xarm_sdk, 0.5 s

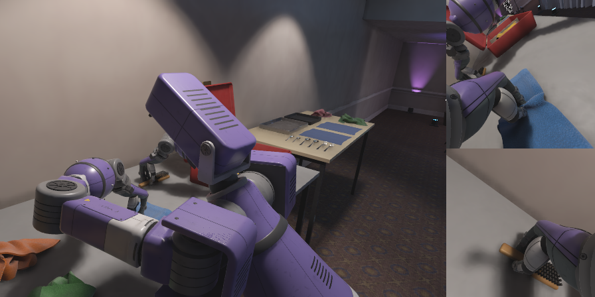R 657 -411 16, -1 0 -100, 98 -19 -1, 24, tips 15 26 125, 21 63 126, 4 66 125, -12 65 122. L 500 -149 20, 1 3 -100, 10 99 3, 5, tips 14 -33 124, 21 -53 126, 8 -54 125, -13 -48 122. Base. Camera -120 612 604, 37 -87 -31, -91 -42 9
right.set_servo_cartesian([657.4, -410.6, 15.5, -179.2, 0.0, 79.2])
right.set_gripper_position(213)
right.move_thumb(14.8, 25.6, 124.6)
right.move_index(21.3, 63.3, 126.0)
right.move_middle(3.6, 65.8, 125.2)
right.move_ring(-12.2, 65.0, 121.9)
left.set_servo_cartesian([500.1, -148.8, 19.8, 178.2, 0.1, 174.3])
left.set_gripper_position(42)
left.move_thumb(14.0, -33.4, 124.3)
left.move_index(21.3, -52.8, 125.7)
left.move_middle(7.6, -53.5, 125.3)
left.move_ring(-12.8, -48.1, 122.4)
base.move(0.0, 0.0, 0.0)

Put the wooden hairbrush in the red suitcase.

right.set_servo_cartesian([657.8, -410.8, 14.6, -179.1, 0.0, 79.2])
right.set_gripper_position(40)
right.move_thumb(14.8, 27.6, 124.7)
right.move_index(21.3, 58.7, 125.1)
right.move_middle(3.6, 56.4, 125.3)
right.move_ring(-12.3, 62.0, 121.2)
left.set_servo_cartesian([500.6, -147.6, 14.4, 177.9, 0.0, 174.3])
left.set_gripper_position(0)
left.move_thumb(21.4, -79.7, 98.1)
left.move_index(18.6, -25.6, 110.5)
left.move_middle(4.8, -38.3, 117.1)
left.move_ring(-12.5, -46.8, 121.9)
base.move(-0.2, 0.0, 0.0)
